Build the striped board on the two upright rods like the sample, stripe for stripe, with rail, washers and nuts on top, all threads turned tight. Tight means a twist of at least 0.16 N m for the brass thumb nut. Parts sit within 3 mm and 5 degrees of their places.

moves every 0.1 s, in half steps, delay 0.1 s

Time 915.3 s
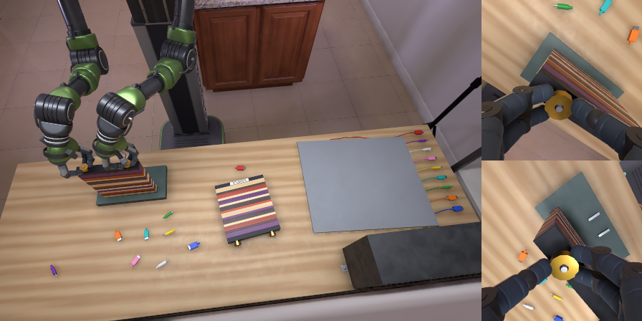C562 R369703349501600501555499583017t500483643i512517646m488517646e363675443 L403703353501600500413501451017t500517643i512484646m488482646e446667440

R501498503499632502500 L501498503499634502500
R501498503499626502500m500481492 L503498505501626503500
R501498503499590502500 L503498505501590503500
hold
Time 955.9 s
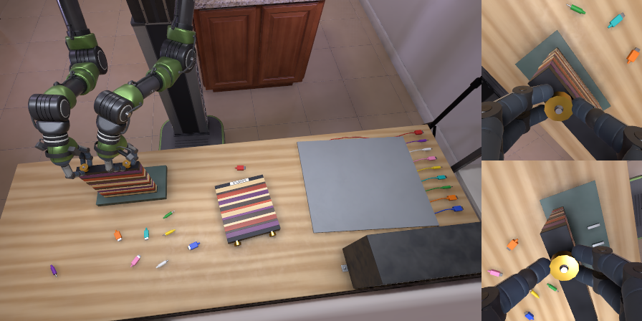C562 R369703349500600500511499599019t500482644i512518646m488518646e360678447 L404703353500600501440501420018t500517644i512483646m488481646e444670445

R501496504t500519491i500483493m500482493 L501496503497550501500t500483493i500512496m500515495
Rt500520491 L503498503499552502500t500482492i500513495m500516494
R501496504m500482493 L503498503500542500500m500517494
R501496504 L503496503500526500500
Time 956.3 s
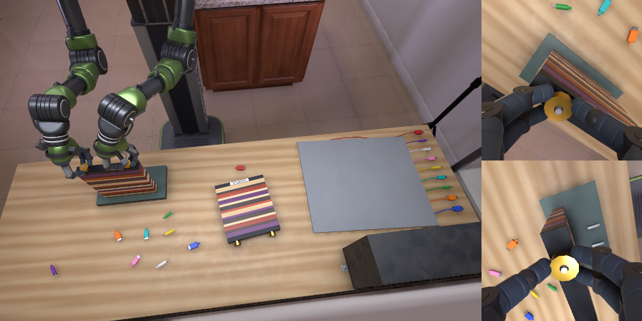C562 R369703349500600501511499599018t500483644i512517645m488518646e360678447 L404703353500600500420500440017t500517644i512484646m488481646e445669443

hold
hold
hold
Lt500487495i500509497m500512496
L504498501t500495498i500503499m500504499
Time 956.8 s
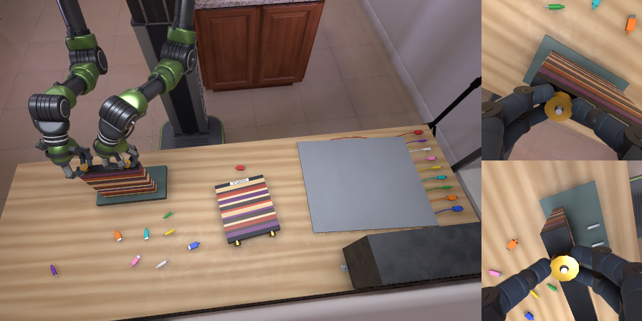C562 R369703349500600500511499599018t500483644i512517645m488518646e360678447 L404703353500600501414500449017t500517644i512484645m488481646e446668442

L504498501500498500500t500501500i500499500m500499500
L504498501500494500500t500502500i500498500m500498500
L501498504499484502500i500497500
R501496503 L498498506498472499500
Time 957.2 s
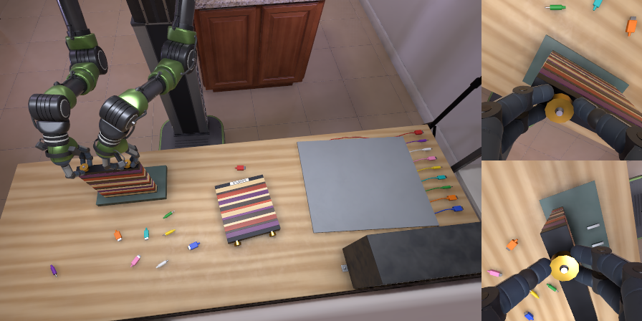C562 R369703349500600501511499599017t500483644i512517645m488517646e360678447 L404703353500600501415500447022t500520644i512483646m488479647e446668442

L498498506500444500500
L499498504500426500500
L501498503500438500500
L501498503498466499500
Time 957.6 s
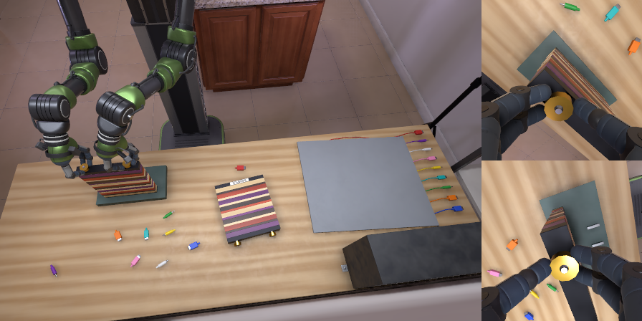C562 R369703349500600501511499599017t500483644i512517645m488518646e360678447 L404703353500600501440501420023t500520644i512481646m488478646e444670445

hold
hold
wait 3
R501494503
hold
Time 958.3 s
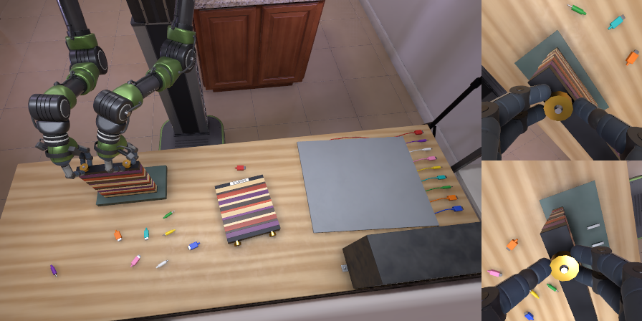C562 R369703349500600501511499599017t500483644i512517645m488518646e360678447 L404703353500600500444500417023t500520644i512481646m488478646e444670446

Li500501500
Lm500500499
R501494504
hold
Lm500501500
Lt500499502i500498501m500503501
R503494503 L501498504
R506494502 Lt500497501m500499501
Lt500493497i500507498m500506498
R506494502498502499500 L501498504t500485492i500513495m500513495
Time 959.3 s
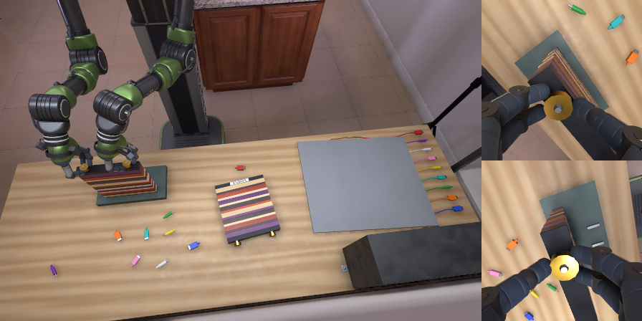C562 R369703349500600501511499599017t500483644i512517645m488517646e360678447 L404703353500600500444500417023t500519646i512480647m488478647e444670446

R504494501498514499500 Lt500487493
R503494503498528499500 Lt500486494i500513496m500513496
R503494503500540500500 Lt500482493i500516495m500516495
R503494503500544500500 L501496504t500478490i500518493m500519493
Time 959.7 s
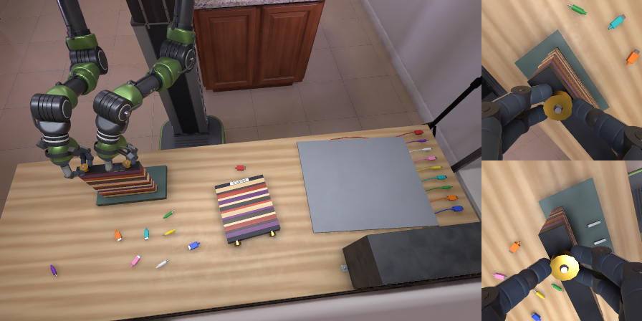C562 R369703349501600500521500598018t500483644i512517645m488518646e360678447 L404703353500600500444500417019t500517644i512482646m488480646e444670446

R504494501500546500500 Li500519493m500519493
R503494503499544502500 Li500518493
R503494503499532502500t500519492
hold
